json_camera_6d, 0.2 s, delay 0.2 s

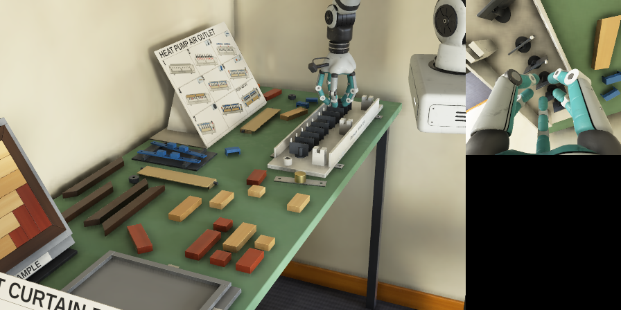R 312 -165 1913, 3 92 40, 35 -38 85, 36, tips 0 -25 147, 25 -9 147, 15 21 147, -16 21 147, -25 -8 147. Base. Camera 688, -3 -92 -40
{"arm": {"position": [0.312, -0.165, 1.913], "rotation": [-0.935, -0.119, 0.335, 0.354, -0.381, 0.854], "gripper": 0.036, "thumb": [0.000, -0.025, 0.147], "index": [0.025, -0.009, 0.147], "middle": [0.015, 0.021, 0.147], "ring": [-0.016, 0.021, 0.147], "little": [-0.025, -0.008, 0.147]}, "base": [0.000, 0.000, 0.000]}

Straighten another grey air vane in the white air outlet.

{"arm": {"position": [0.312, -0.147, 1.922], "rotation": [-0.935, -0.119, 0.334, 0.354, -0.381, 0.854], "gripper": 0.012, "thumb": [0.000, -0.012, 0.146], "index": [0.014, -0.004, 0.146], "middle": [0.007, 0.011, 0.146], "ring": [-0.008, 0.011, 0.146], "little": [-0.014, -0.004, 0.146]}, "base": [0.000, 0.000, 0.000]}
